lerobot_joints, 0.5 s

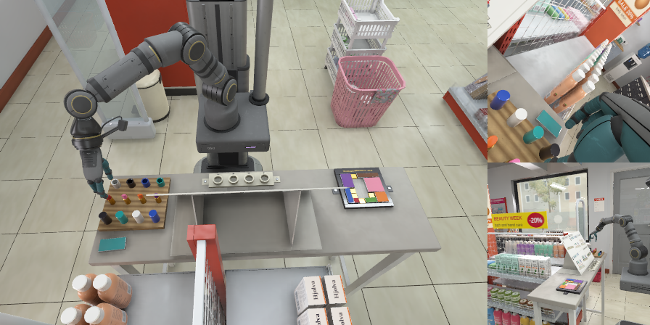R joints 32 21 -14 79 36 59 -60, 481 -284 1004, -1 0 -100, 100 3 -1, 29, tips 13 11 105, 13 68 105, 5 37 62. Torso joints 456. Base. Camera 876 55 1631, -59 3 -81, 3 100 1
{"j1.pos": 32.3, "j2.pos": 21.2, "j3.pos": -14.5, "j4.pos": 78.7, "j5.pos": 36.4, "j6.pos": 58.6, "j7.pos": -59.5, "grip.pos": 36, "thumb_x.pos": 12.8, "thumb_y.pos": 10.9, "thumb_z.pos": 104.7, "index_x.pos": 12.6, "index_y.pos": 67.8, "index_z.pos": 105.1, "middle_x.pos": 5.2, "middle_y.pos": 36.6, "middle_z.pos": 62.4, "t1.pos": 455.6, "forward.pos": 0.0, "left.pos": 0.0, "turn_left.pos": 0.0}

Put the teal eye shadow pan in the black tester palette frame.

{"j1.pos": 31.3, "j2.pos": 47.4, "j3.pos": -11.7, "j4.pos": 47.6, "j5.pos": 36.8, "j6.pos": 60.4, "j7.pos": -52.2, "grip.pos": 36, "thumb_x.pos": 12.9, "thumb_y.pos": 10.7, "thumb_z.pos": 104.7, "index_x.pos": 12.6, "index_y.pos": 68.0, "index_z.pos": 105.1, "middle_x.pos": 5.1, "middle_y.pos": 36.6, "middle_z.pos": 62.5, "t1.pos": 455.6, "forward.pos": 0.0, "left.pos": -0.2, "turn_left.pos": 0.0}
